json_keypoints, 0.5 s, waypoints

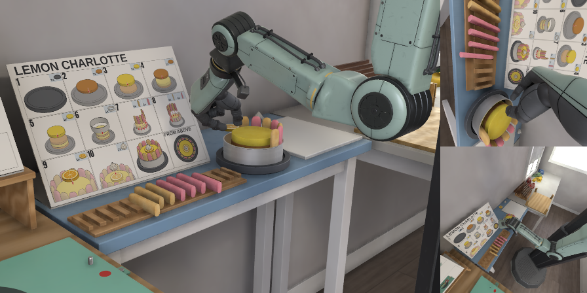R 230 -450 123, -59 -41 -69, 79 -49 -38, 6, tips 20 38 148, 21 74 150, 8 52 90, -14 48 79. Base. Camera 590 749 486, -26 -91 -32, -96 27 2
{"arm": {"points": [301.3, -400.6, 206.0, 220.2, -444.0, 127.8, 240.7, -456.8, 118.0], "thumb": [19.6, 38.1, 148.4], "index": [21.5, 74.4, 149.7], "middle": [8.1, 52.1, 89.8], "ring": [-13.5, 48.3, 79.5]}, "base": [0.0, 0.0, 0.000]}

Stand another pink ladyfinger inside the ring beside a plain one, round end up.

{"arm": {"points": [343.0, -411.9, 195.6, 282.1, -442.7, 96.0, 305.7, -442.9, 85.1], "thumb": [19.1, 37.3, 148.4], "index": [21.4, 74.4, 149.7], "middle": [8.0, 52.1, 89.9], "ring": [-13.5, 48.6, 79.0]}, "base": [0.2, 0.0, 0.000]}
